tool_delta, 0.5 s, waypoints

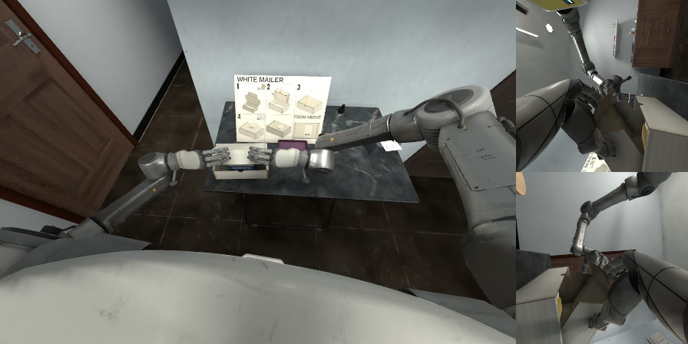R 9 557 425, -72 38 59, -69 -54 -49, 83, tips 11 2 134, 25 101 135, 6 100 135, -11 101 131. L -150 557 420, 69 38 61, -70 54 46, 84, tips 10 -1 134, 25 -100 135, 7 -100 135, -11 -101 132. Base. Camera 701, 0 85 53, 100 0 0

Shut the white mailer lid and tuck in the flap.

R502492492498490471502t500499500i500501501m500502500r500502500 L501508491502489529501t500500500i501498500m500498500r500498500 B500500500
